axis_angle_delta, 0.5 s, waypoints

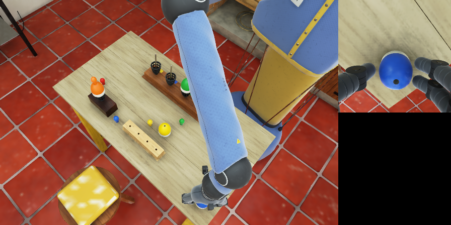R 776 260 39, -1 0 -100, -83 56 1, 57, tips 0 -40 177, 15 39 179, -15 39 178. Base. Camera 981 293 992, -30 -36 -88, -80 60 2

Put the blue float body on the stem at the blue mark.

position: -0.1 0.0 -1.3; rotation: 0.63 -0.77 -0.10 0.2; gripper: 5.7; thumb: 0.0 0.0 0.0; index: 0.0 0.0 0.0; middle: 0.0 0.0 0.0
base: 0.0 0.0 0.0
